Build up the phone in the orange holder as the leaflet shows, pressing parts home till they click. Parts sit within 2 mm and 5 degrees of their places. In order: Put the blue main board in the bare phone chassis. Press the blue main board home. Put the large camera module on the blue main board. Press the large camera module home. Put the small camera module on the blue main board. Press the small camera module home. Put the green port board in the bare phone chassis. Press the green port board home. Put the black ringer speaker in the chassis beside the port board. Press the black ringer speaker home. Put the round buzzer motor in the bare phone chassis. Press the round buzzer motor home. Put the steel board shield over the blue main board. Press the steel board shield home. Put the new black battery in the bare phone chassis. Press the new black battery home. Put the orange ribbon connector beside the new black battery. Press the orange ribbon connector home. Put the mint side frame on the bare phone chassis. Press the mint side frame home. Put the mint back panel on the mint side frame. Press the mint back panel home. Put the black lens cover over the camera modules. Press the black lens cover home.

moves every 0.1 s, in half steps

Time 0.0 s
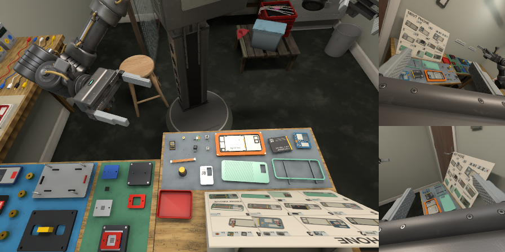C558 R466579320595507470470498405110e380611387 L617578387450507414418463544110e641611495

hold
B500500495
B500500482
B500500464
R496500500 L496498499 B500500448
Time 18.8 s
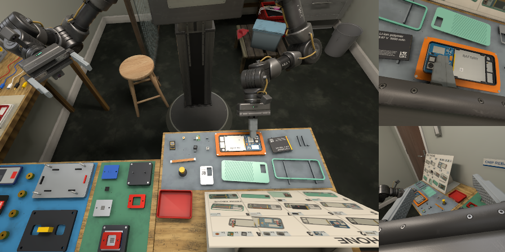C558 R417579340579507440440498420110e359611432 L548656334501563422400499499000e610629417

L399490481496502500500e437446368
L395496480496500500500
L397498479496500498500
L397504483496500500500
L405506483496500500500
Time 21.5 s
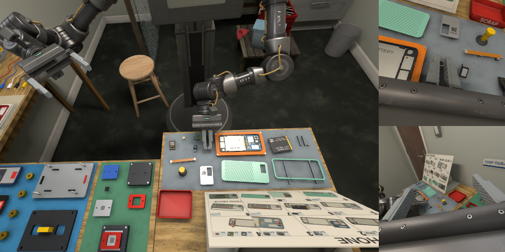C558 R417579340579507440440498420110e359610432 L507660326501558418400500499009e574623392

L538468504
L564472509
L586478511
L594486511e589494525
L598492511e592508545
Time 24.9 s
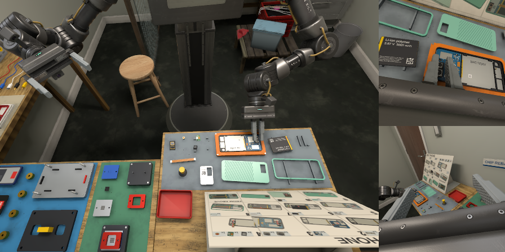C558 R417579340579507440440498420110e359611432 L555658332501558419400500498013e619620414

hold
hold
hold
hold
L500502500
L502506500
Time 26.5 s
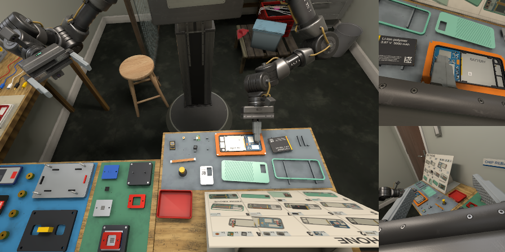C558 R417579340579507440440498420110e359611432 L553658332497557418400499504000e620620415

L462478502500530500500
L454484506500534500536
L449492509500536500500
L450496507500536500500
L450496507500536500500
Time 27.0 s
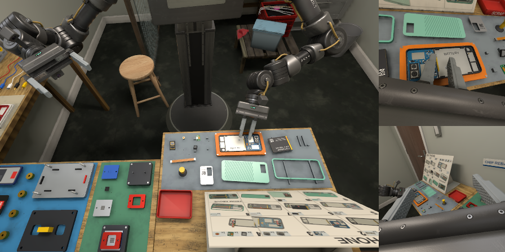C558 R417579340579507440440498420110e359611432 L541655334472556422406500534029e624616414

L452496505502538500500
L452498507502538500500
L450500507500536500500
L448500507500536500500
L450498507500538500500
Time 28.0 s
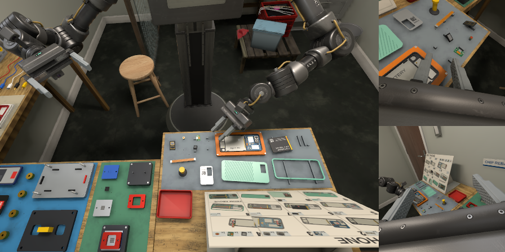C558 R417579340579507440440498420110e359611432 L514655337430557458449500586036e618608399

L452500507500536500500
L450502507500536500500
L452506507500536500500
L452508507500536500500
L456508508500534500500
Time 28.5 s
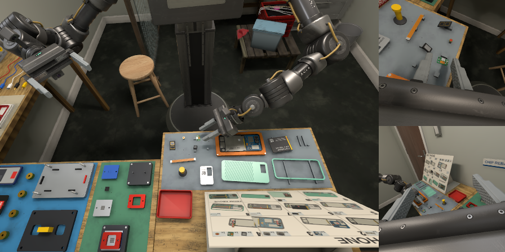C558 R417579340579507440440498420110e359611432 L501657339419557484480500598036e608604388

L466512506500528498500
L480514503500518498500
L492510502500510500500
hold
hold
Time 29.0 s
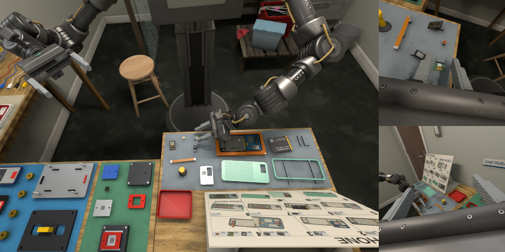C558 R417579340579507440440498420110e359611432 L497659340418557494492500600036e600602383

hold
L500510500500498500500
L500520500
L500522500502498500500
L502516500
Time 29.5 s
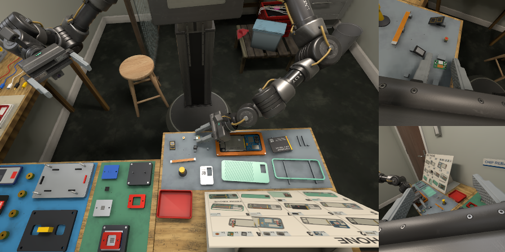C558 R417579340579507440440498420110e359611432 L497662340418557493491499600036e600604384

L500510500500500500500
L500504500
hold
hold
L500504500500500500487
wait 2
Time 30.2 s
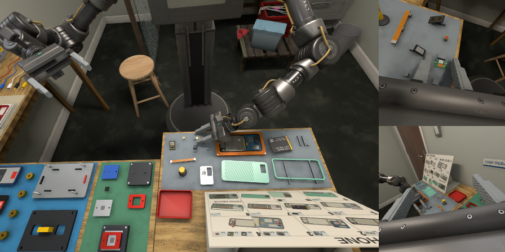C558 R417579340579507440440498420110e359611432 L497663340418557493491500600030e600605384

hold
L500504500500500498497
hold
hold
L500488500
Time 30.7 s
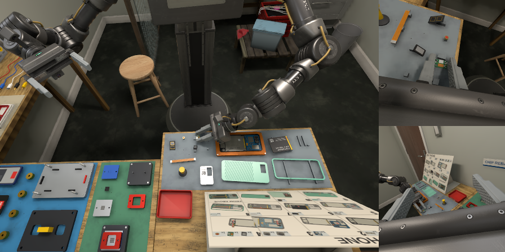C558 R417579340579507440440498420110e359611432 L497663340418557493491500600024e600605384

L506474498500500500500
L527462487500502500500
L553462479500506500500
L574474470500508500500
L584490464500508500500
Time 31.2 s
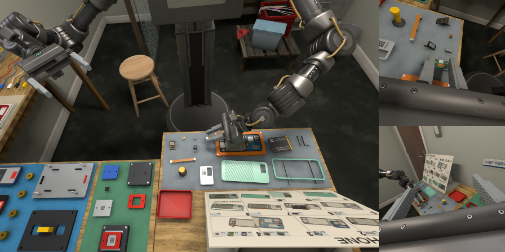C558 R417579340579507440440498420110e359611432 L509655335418557496496500600024e606598383

L574502470500506500500
L557508477500506500500
L535512486
L516514493
L506512498
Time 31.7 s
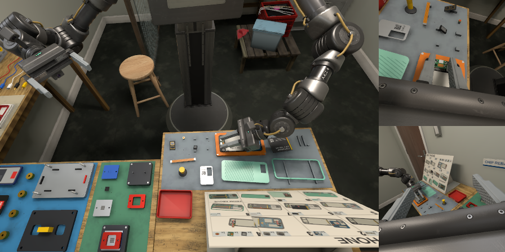C558 R417579340579507440440498420110e359611432 L520658330418557499499500600024e608594382

hold
hold
hold
L500506500502502498500
L500510500
L500508498
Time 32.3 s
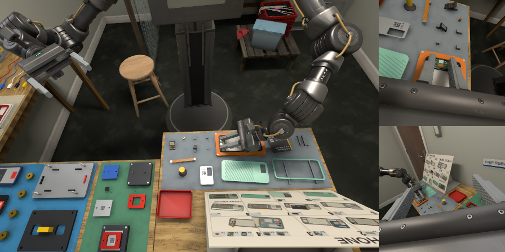C558 R417579340579507440440498420110e359611432 L520659330418558500500499600024e607594382

L500504500500500498500
hold
hold
L502498498
L502496498
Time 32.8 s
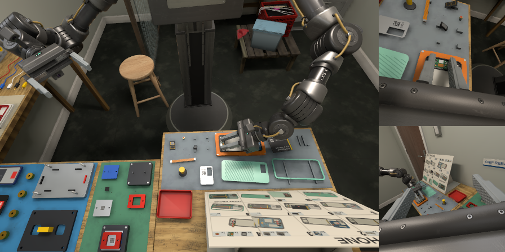C558 R417579340579507440440498420110e359611432 L520659330419558500500499600024e607594381

L502498500
L500502500
L500504500
hold
hold
L500500502500500500504
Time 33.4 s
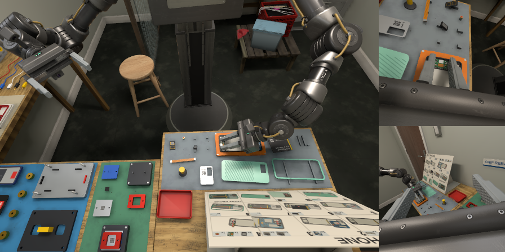C558 R417579340579507440440498420110e359611432 L520659330419558500500499600024e606594381

hold
hold
hold
hold
L500496498
L500492500
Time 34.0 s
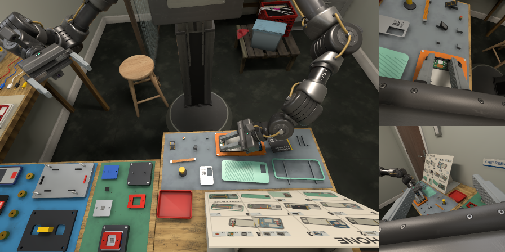C558 R417579340579507440440498420110e359611432 L520659330419558500500499600028e607594381

hold
hold
hold
L512498499500500500471
L522496497
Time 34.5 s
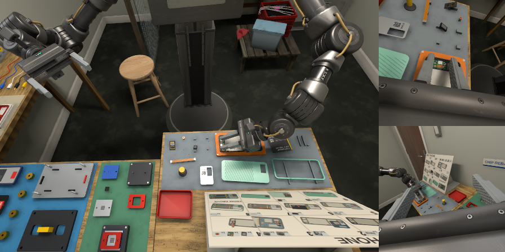C558 R417579340579507440440498420110e359611432 L521658330419558500500499600028e608593381

L522496497
L516496499
L508496500
L502498500
L500506500
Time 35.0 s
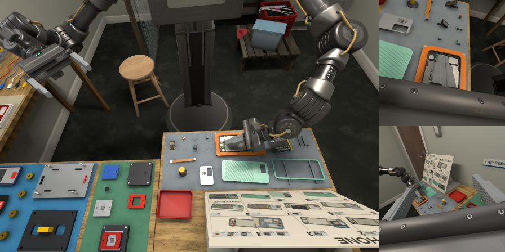C558 R417579340579507440440498420110e359611432 L525657330419558500500499600000e609592382

L500510500
L498508502
L494504502
L494500502
L494500502
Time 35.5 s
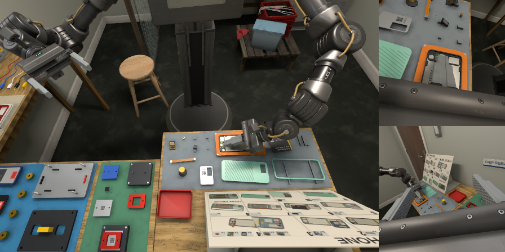C558 R417579340579507440440498420110e359611432 L524659330419558500500499600000e608593382

L494500502
L494500502
hold
L498498500
L500492500
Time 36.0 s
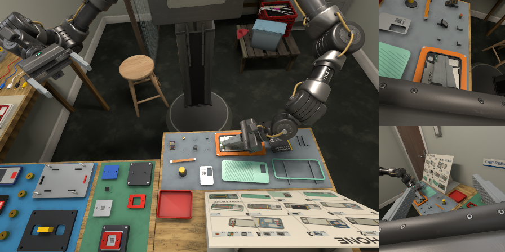C558 R417579340579507440440498420110e359611432 L523659330419558500500499600000e608593382

L500486500500500500532
L500488500
hold
hold
hold
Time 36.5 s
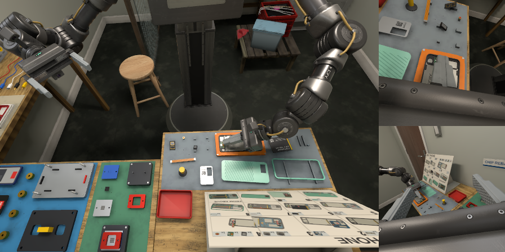C558 R417579340579507440440498420110e359611432 L523657330419558500500499600000e609592382

hold
hold
hold
hold
hold
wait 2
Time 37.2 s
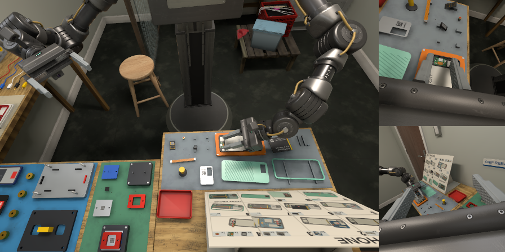C558 R417579340579507440440498420110e359611432 L523657330419558500500499600032e609592382

L492500502500500500468
L484500501
L486500499
L494500500
L500504500
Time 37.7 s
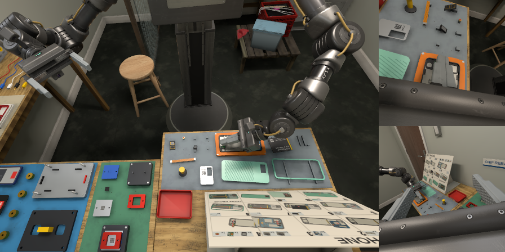C558 R417579340579507440440498420110e359611432 L520657330419559500500499600000e607593381

L502508500
L500510500
L500512500
L500512500
L502510502
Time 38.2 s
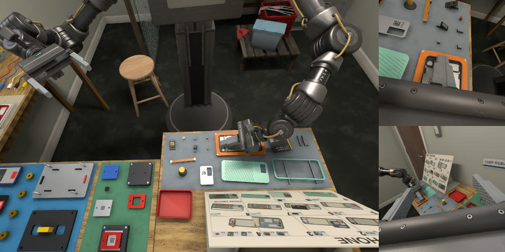C558 R417579340579507440440498420110e359611432 L520660330419558500500499600000e606594381

L502508502
hold
hold
hold
L496496500500488498500
L490484499500476498500
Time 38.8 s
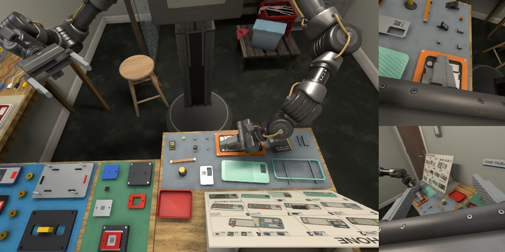C558 R417579340579507440440498420110e359611432 L520660330419558500499499600000e608595382

L482482499500468498500
L478486497500464498525
L476492497500462498500
L476494497500462498500
L476496497500462498500
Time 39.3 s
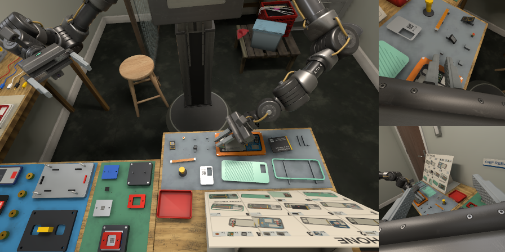C558 R417579340579507440440498420110e359611432 L514656329425560472465499594019e612601389

L476498497500462498500
L476498497500462498500
L476500499498462498500
L476500497498460498500
L476500497500460498500
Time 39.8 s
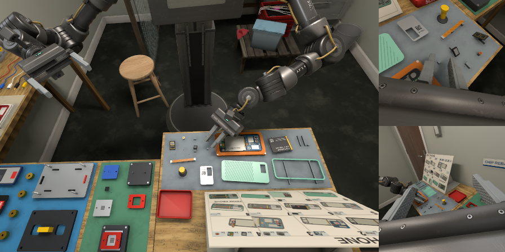C558 R417579340579507440440498420110e359611432 L508656328441561448434500575025e607609392

L476500499500462498500
L476500497500462496500
L476502499500462496500
L478500497500462498500
L478502499500462498500
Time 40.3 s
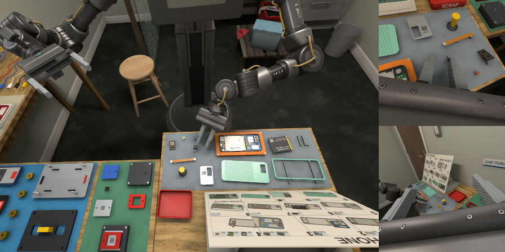C558 R417579340579507440440498420110e359611432 L501656328464563431412501547025e594617391

L478504497500462496500
L478506497500460496500
L478506497498462498500
L482510499498466498500
L488512499500474498500
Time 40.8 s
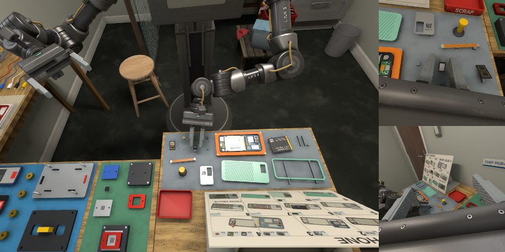C558 R417579340579507440440498420110e359611432 L496658327489563423402503517025e576617386

L494508502500486498500
L500502500
hold
hold
L500508502500500504500
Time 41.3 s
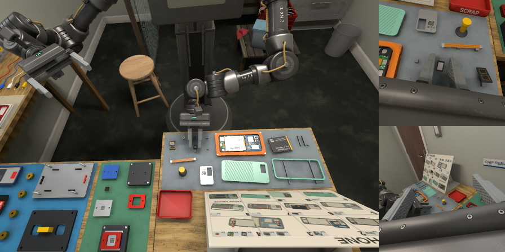C558 R417579340579507440440498420110e359611432 L495659327497563423400505508025e573617385

L500516502500500508500
L502512500
hold
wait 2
L500500500500500500487
hold
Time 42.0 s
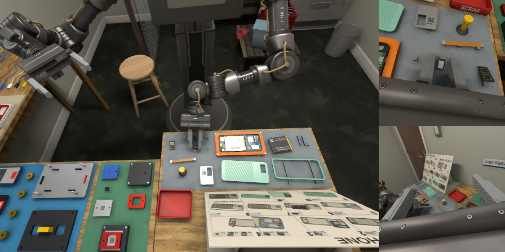C558 R417579340579507440440498420110e359611432 L495661327494563422400501508025e574617385

hold
hold
L500500502500500500497
hold
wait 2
L500488500502500500500
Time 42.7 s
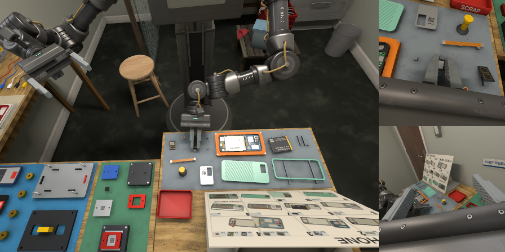C558 R417579340579507440440498420110e359611432 L495661327495563422400501508013e574616385

L504476500506500500500
L522470507514498501500
L541470512524494499500
L559478513528494499500
L567490516530494500500
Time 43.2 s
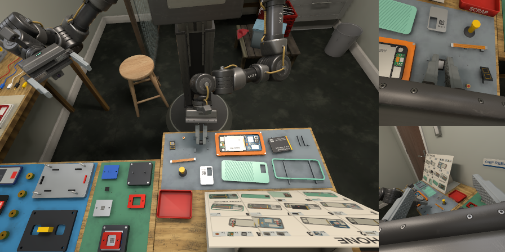C558 R417579340579507440440498420110e359611432 L503654329496575433400500505013e573630399

L569498518532494498500
L567504518532494498500
L561510517528494499500e456522542
L551514515524494499500e471512524
L534514510516496499500
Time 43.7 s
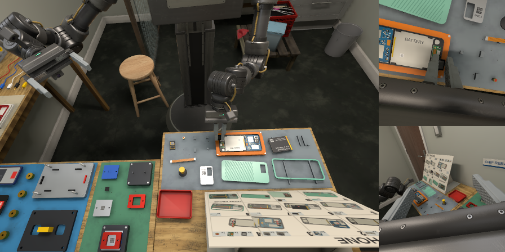C558 R417579340579507440440498420110e359611432 L519656334499589454400499501013e560641415

L516514505510498499500
L504510502
L500504500
hold
hold
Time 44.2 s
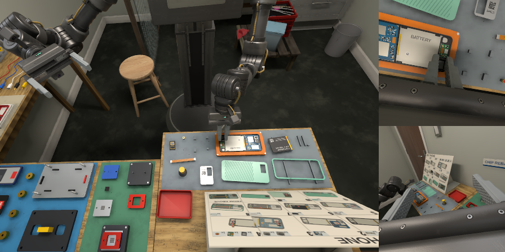C558 R417579340579507440440498420110e359611432 L522658335500592460400500499013e559641416

L500504500498500500500
L498510500498502500505
L498508500498502500500
L500502500
hold
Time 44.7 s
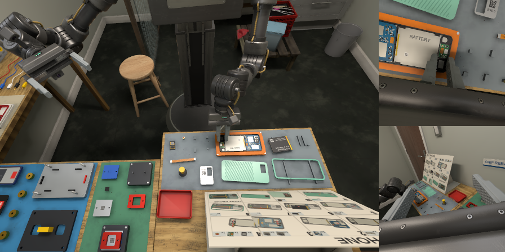C558 R417579340579507440440498420110e359611432 L522660334500591459400500500018e560641417

hold
L500496500
L500492500
hold
hold
hold
